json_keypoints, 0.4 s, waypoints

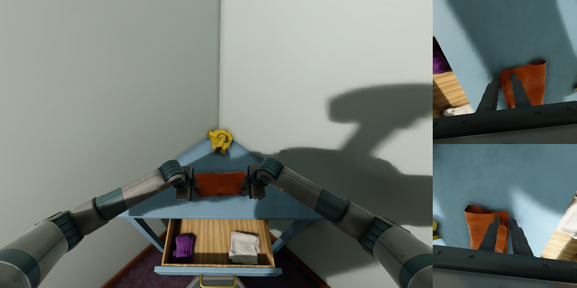R 528 -123 824, 21 22 -95, -98 2 -21, 27. L 519 88 822, 20 -23 -95, 98 -2 21, 27. Base. Head 0 49. Camera 134 0 1596, 66 0 -75, 0 -100 0
{"right": {"points": [503.1, -149.4, 938.7, 551.2, -123.2, 829.4, 505.7, -122.5, 819.5]}, "left": {"points": [494.5, 115.0, 936.8, 541.5, 87.3, 827.3, 495.8, 88.2, 817.5]}, "base": [0.0, 0.0, 0.000], "head": [0.000, 0.848]}

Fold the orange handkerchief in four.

{"right": {"points": [489.4, -148.6, 943.4, 526.2, -122.3, 829.8, 480.0, -121.5, 824.5]}, "left": {"points": [480.7, 116.0, 941.2, 516.6, 88.2, 827.6, 470.1, 89.1, 822.4]}, "base": [0.1, 0.0, 0.000]}
